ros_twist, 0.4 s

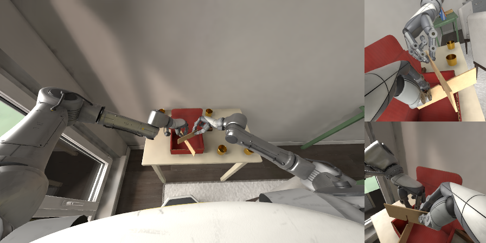R 498 -124 204, -15 58 -80, 93 36 8, 0, tips 17 42 134, 26 56 136, 7 56 135, -12 46 60. L 518 -56 143, -14 -14 -98, -45 89 -7, 0, tips 17 -42 134, 25 -56 136, 7 -58 136, -11 -47 60. Base. Head -6 53. Camera 130 -9 799, 60 -6 -80, -10 -99 0

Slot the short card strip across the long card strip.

right_twist: {linear: {x: 0.002, y: 0.003, z: -0.052}, angular: {x: 0.01, y: 0.02, z: -0.03}}
right_gripper: {position: 0.000}
right_thumb: {thumb_x: 0.000, thumb_y: 0.000, thumb_z: 0.000}
right_index: {index_x: 0.000, index_y: 0.000, index_z: 0.000}
right_middle: {middle_x: 0.000, middle_y: 0.000, middle_z: 0.000}
right_ring: {ring_x: 0.000, ring_y: 0.000, ring_z: 0.000}
left_twist: {linear: {x: 0.000, y: 0.000, z: 0.000}, angular: {x: 0.00, y: 0.00, z: 0.00}}
left_gripper: {position: 0.000}
left_thumb: {thumb_x: 0.000, thumb_y: 0.002, thumb_z: -0.002}
left_index: {index_x: 0.003, index_y: -0.002, index_z: -0.002}
left_middle: {middle_x: 0.001, middle_y: 0.001, middle_z: -0.003}
left_ring: {ring_x: 0.000, ring_y: 0.000, ring_z: 0.000}
cmd_vel: {linear: {x: 0.000, y: 0.000}, angular: {z: 0.000}}
head: {pan: 0.00, tilt: 0.00}
